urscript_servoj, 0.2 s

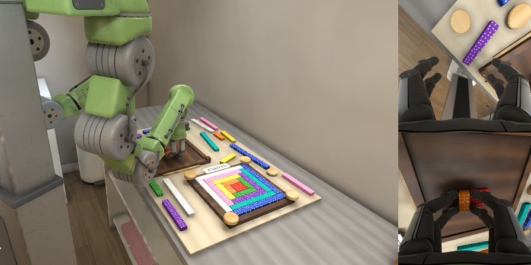R joints -10 -24 49 95 135 144 76, 415 -85 45, 9 22 -97, 45 86 24, 21, tips 18 -19 146, 18 18 146, -18 19 146, -18 -19 146. L joints -5 -44 84 74 117 151 -126, 390 169 73, -1 0 -100, 37 -93 0, 100, tips 18 59 147, 18 -57 147, -18 -57 147, -18 57 147. Torso joints 677. Base. Camera -375 -681 594, 78 47 -42, 53 -84 5
servoj([-0.1796, -0.4271, 0.8466, 1.6616, 2.3584, 2.5213, 1.3230]) # right
rq_move(212) # right
set_thumb([0.018, -0.019, 0.146]) # right
set_index([0.018, 0.018, 0.146]) # right
set_middle([-0.018, 0.019, 0.146]) # right
set_ring([-0.018, -0.019, 0.146]) # right
servoj([-0.0902, -0.7696, 1.4601, 1.2897, 2.0493, 2.6355, -2.1984]) # left
rq_move(53) # left
set_thumb([0.018, 0.059, 0.147]) # left
set_index([0.018, -0.057, 0.147]) # left
set_middle([-0.018, -0.057, 0.147]) # left
set_ring([-0.018, 0.057, 0.147]) # left
set_torso([0.677])
set_base([0.000, 0.000, 0.0000])

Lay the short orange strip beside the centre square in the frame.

servoj([-0.1815, -0.4291, 0.8539, 1.6612, 2.3532, 2.5279, 1.3195]) # right
rq_move(193) # right
set_thumb([0.018, -0.024, 0.146]) # right
set_index([0.018, 0.023, 0.146]) # right
set_middle([-0.018, 0.024, 0.146]) # right
set_ring([-0.018, -0.024, 0.146]) # right
servoj([-0.0922, -0.5773, 1.4216, 1.1318, 2.0772, 2.6023, -1.7972]) # left
rq_move(82) # left
set_thumb([0.018, 0.053, 0.147]) # left
set_index([0.018, -0.046, 0.147]) # left
set_middle([-0.018, -0.046, 0.147]) # left
set_ring([-0.018, 0.046, 0.147]) # left
set_base([0.000, 0.000, 0.0001])
